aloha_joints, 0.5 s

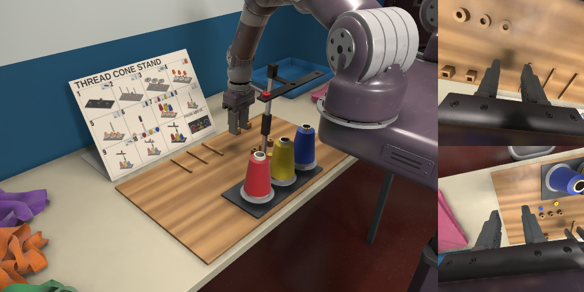R joints 8 -5 47 121 2 18 -11, 289 -219 267, -1 1 -100, -1 100 1, 36. L joints -23 64 21 63 0 32 27, 497 1 97, -1 1 -100, -6 100 1, 36. Torso joints 863. Base. Camera -178 746 656, 61 -59 -53, -70 -71 0
[-0.409, 1.124, 0.365, 1.100, -0.008, 0.559, 0.479, 0.39, 0.140, -0.081, 0.813, 2.110, 0.035, 0.313, -0.187, 0.38, 0.863, 0.000, 0.000, 0.000]

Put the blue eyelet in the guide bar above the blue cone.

[-0.644, 1.179, 0.396, 1.087, 0.001, 0.489, 0.725, 0.39, 0.203, 0.081, 0.935, 2.007, -0.004, 0.124, -0.213, 0.38, 0.863, 0.000, 0.000, 0.000]
